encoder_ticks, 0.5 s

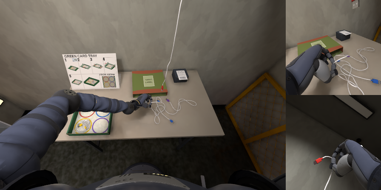R joints 144 12 -65 41 46 -37 35, 548 -107 2065, 98 21 -4, 3 1 100, 0, tips 17 40 107, 19 53 108, 7 45 65, -10 42 57, -21 41 52. L joints 62 13 -122 66 139 25 -8, 562 -61 922, 7 -61 -79, -96 16 -21, 0, tips 18 -37 107, 19 -51 108, 7 -45 64, -10 -42 57, -22 -41 52. Torso joints 929. Base. Head 0 54. Camera 123 0 1630, 58 0 -81, 0 -100 0
3685,2187,1304,2512,2571,1625,2449,0,17,40,107,19,53,108,7,45,65,-10,42,57,-21,41,52,2751,2192,657,2802,3632,2330,1962,0,18,-37,107,19,-51,108,7,-45,64,-10,-42,57,-22,-41,52,929,0,0,2048,2048,2666

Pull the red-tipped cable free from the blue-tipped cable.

3685,2187,1304,2513,2571,1625,2449,0,18,45,104,19,48,106,7,44,65,-11,42,58,-21,41,52,2751,2192,657,2802,3633,2330,1962,0,17,-41,104,20,-47,106,7,-44,65,-11,-42,58,-21,-41,52,929,0,0,2048,2048,2666
